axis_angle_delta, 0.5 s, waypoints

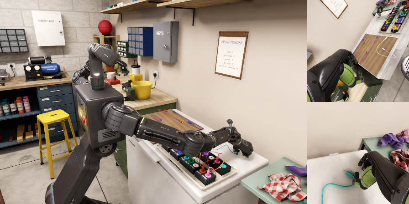R 713 -358 23, 27 32 -91, 77 -64 0, 11, tips 18 29 107, 17 66 107, 6 44 74, -10 40 67, -22 39 60. L 302 399 367, -1 0 -100, -87 50 0, 12, tips 18 -28 106, 18 -66 108, 7 -44 74, -10 -40 66, -22 -39 59. Base. Camera -212 -937 686, 47 81 -34, 86 -50 0

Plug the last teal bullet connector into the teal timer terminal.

right position: -0.2 1.3 -0.2; rotation: -0.01 0.01 -1.00 6.3; gripper: 1.1; thumb: 0.0 0.0 0.0; index: 0.0 0.0 0.0; middle: 0.0 0.0 0.0; ring: 0.0 0.0 0.0; little: 0.0 0.0 0.0
left position: 0.0 0.0 0.0; gripper: 1.2; thumb: 0.0 0.0 0.0; index: 0.1 0.0 0.0; middle: 0.0 0.0 0.0; ring: 0.0 0.0 -0.1; little: 0.0 0.0 -0.1
